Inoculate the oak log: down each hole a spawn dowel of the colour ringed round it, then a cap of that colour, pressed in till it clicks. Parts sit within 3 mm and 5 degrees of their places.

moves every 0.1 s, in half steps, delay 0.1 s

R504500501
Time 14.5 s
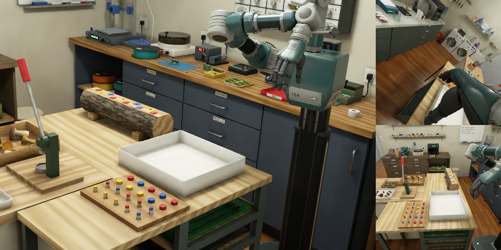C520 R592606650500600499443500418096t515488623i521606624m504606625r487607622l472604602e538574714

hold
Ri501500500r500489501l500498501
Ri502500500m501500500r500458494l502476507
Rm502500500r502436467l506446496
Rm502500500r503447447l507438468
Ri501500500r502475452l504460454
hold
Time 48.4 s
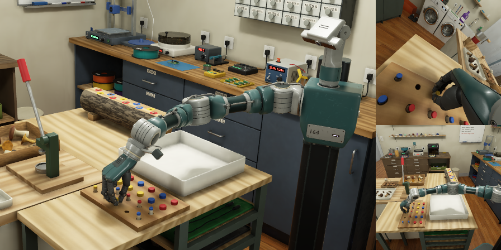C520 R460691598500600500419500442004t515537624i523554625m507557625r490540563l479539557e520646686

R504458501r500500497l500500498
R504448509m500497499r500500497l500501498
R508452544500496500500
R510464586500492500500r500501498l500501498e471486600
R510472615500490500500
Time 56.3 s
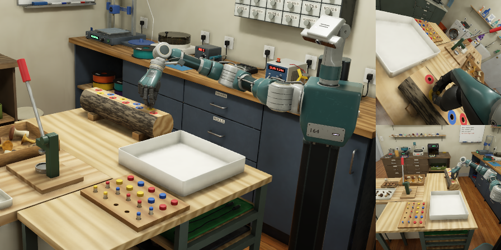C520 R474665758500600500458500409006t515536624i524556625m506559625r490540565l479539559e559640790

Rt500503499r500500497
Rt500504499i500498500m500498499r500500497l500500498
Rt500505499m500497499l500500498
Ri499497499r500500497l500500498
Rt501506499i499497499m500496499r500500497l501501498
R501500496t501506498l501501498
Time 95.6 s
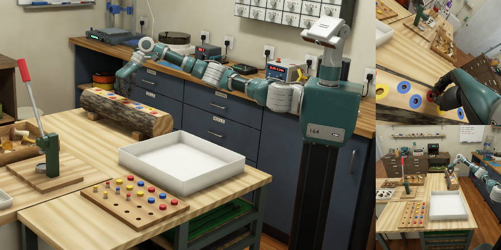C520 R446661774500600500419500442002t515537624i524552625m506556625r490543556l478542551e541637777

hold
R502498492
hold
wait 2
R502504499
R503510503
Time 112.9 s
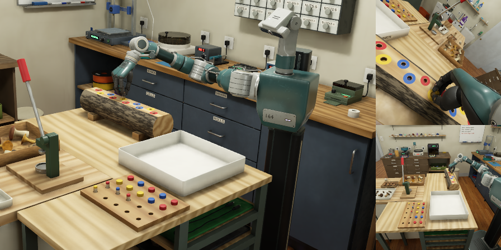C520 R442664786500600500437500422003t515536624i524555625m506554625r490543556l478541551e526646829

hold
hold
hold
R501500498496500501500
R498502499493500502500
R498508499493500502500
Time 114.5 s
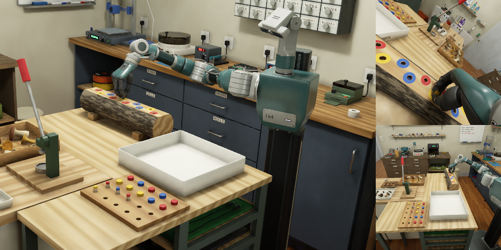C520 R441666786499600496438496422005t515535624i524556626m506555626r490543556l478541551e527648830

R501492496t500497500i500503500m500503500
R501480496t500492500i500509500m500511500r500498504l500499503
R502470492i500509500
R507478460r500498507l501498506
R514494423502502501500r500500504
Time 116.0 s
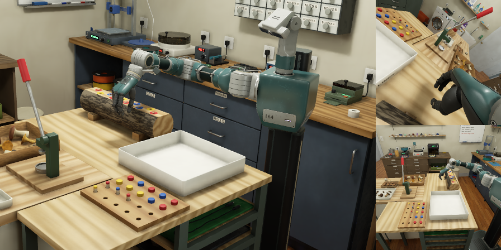C520 R450667731500600497436498423026t515526624i523568625m506567625r490540566l478539559e509641817

R522514381
R521516383
R521516383500502500500
R523514386
R523514384
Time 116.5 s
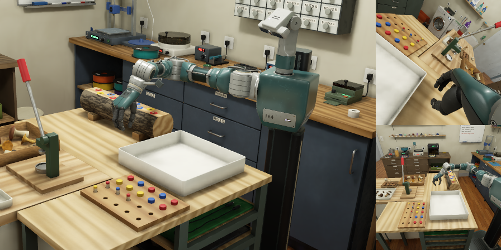C520 R454671701500600498435499424026t515526624i523568625m506567625r490540566l478539560e494638799

R523514386499502502500
R523516386
R523514386
R521514385502500501500e480494390
R521514385e487494388
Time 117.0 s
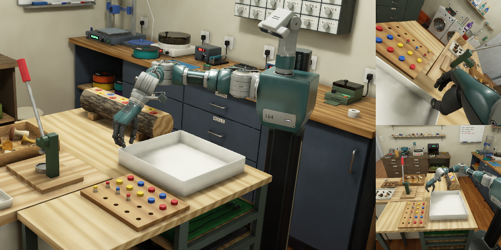C520 R459675671500600498434499425026t515526624i523568625m506567625r490540566l478539560e483637773

R523514386499502502500e495496388
R523516386e502502386
R523514386499502502500e511500384
R523516386
R523516386
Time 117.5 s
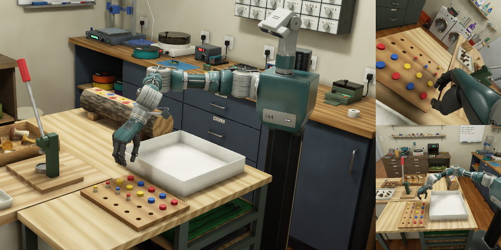C520 R464680641500600500433500425026t515526624i523568625m506567625r490540566l478539560e482636743

R522516388
R522516394499502502500
R520514404
R515512425
R511510449500500500500
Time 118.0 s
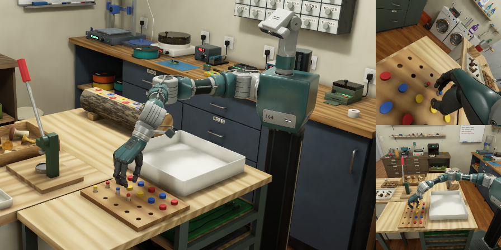C520 R468684613500600500433500426026t515526624i523568625m506567625r490540566l478539560e491638715

R505506476
hold
hold
hold
R504498501
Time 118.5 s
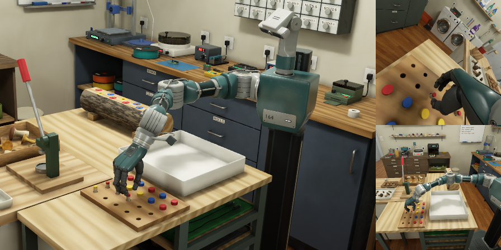C520 R469686606500600501433501426026t515526624i523568625m506567625r490540566l478539560e496639707

hold
hold
R505496504
hold
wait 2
R503512503t500502500i500497500m500498500
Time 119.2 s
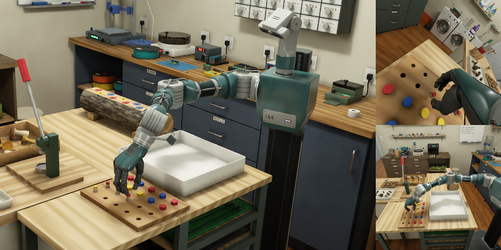C520 R470685606500600500433500426026t515526624i523568625m506567625r490540566l478539560e495639708

R501524502i500498500e502508501
R501530502t501506499i500496499m500496499r500500498l501500498e502510499
R501524502t500503501i500496500m500496500r499500500l501500500
R504514501t500503500i500495500m500495500
R504504501t499502500m500496500r500500501
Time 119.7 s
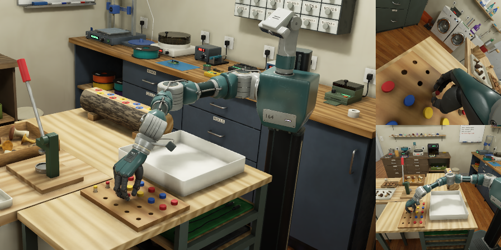C520 R469691607500600501433500426017t515530624i523563625m506563625r490540565l479539559e495640708

Rt500504500i500495500m500495500
Ri500495500m500495500
Rt500503500
Rt500504500
Rt500503499m500499499
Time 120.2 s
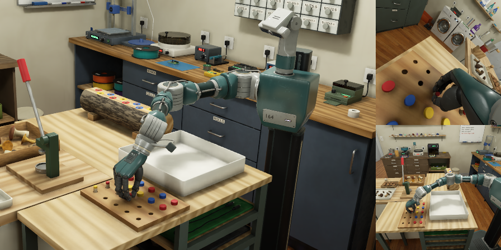C520 R469691607500600500433500426008t515534624i523556625m506557626r490540566l479539559e495641708

Rt500505498i500498499m500497498r500500497l500500498
Rt500502499i500499499m500498499
Rt500503499i500497499m500496499l500500497
R504496501t500504500r500500497
R504486501t500505499m500495499l500500498
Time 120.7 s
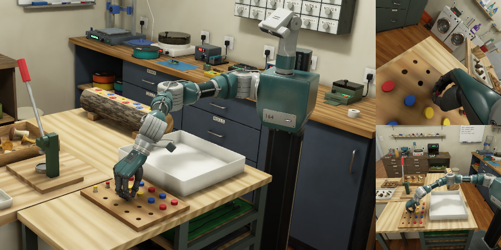C520 R469691607500600500433500426005t516536624i524555625m506557625r490540563l479539557e495641708

R504474501t500506498m500496498r500500497l501501498
R504458501r500501497l501501498
R502450509l500501498
R492456541l500501498
R483468580
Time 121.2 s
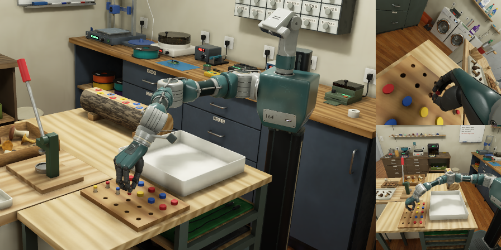C520 R470683607500600500433500426004t516536624i524554625m506556625r491541559l479541554e495638708

R477476608m500495498r499501499
R478478612t499507498i499497499r499501498l500500499
R479480608t499508498l500501498e466490605
R479480608m499494497r500501498e473488607
R479480608e480490605
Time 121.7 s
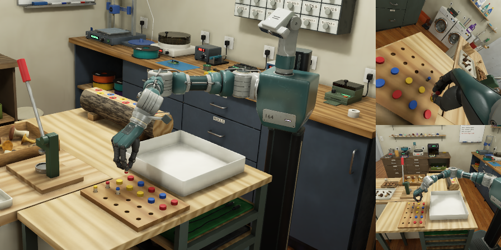C520 R464677634499600500433499426004t516537624i523554625m507556625r490542557l478542552e484636733

R478482610r500501499
R478482610
R478482610
R478480610501498498500
R478480610t499505499i500499500m500496498
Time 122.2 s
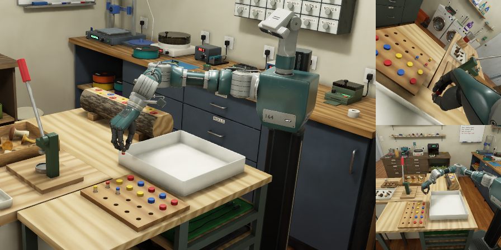C520 R458673662499600500433500426003t516537624i523554625m506556625r490543556l478542551e482635760

R477482610i500498500m500495498
R479482608m500496498r500500501l500499501
R479482608
R478484610
R477484610
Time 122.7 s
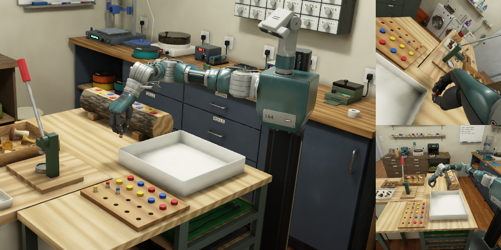C520 R452669690500600500433500426004t516536624i524554625m506556625r490542557l478541552e487636785

R478484610t499505498i499499499
R479482608500498500500t499504498r500500501l501500501
R478484610e546516565
R478484610t500505498e545522559
R478486610
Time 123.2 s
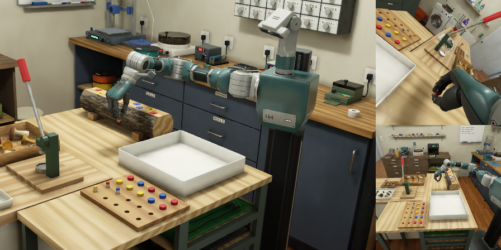C520 R446665719500600500434500425004t515536624i523554625m506556625r490542558l479541553e498639805

R479486608
R478486610r500500499
R477484610
R477486610502498499500
R477488608
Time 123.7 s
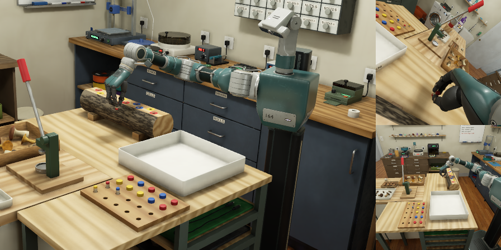C520 R440662747500600500434499425004t516536624i523554625m506556625r490542558l479541553e509643818

R479490608e525514520
R479490608500500500500
R479492608
R479494602
R482498593
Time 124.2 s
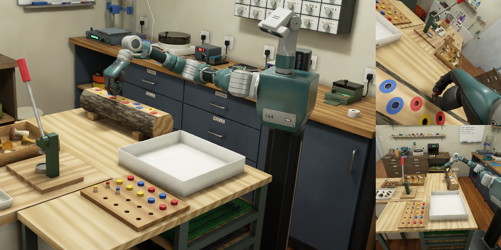C520 R434660775500600500435500424004t516536624i523554625m506556625r490542558l479541553e516645823

R486504569
R491510545
R496508520
hold
hold
